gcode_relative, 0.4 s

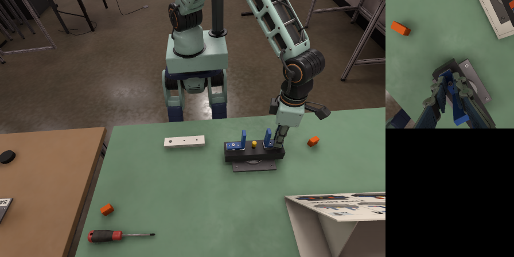R 501 290 104, 0 0 -100, 96 -29 0, 15. Base. Camera 925 68 705, -63 -8 -77, 0 99 -10

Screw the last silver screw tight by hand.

G91 G1 X-5.8 Y-1.4 Z-2.7 A0.0 B-0.4 C50.0 S15.0
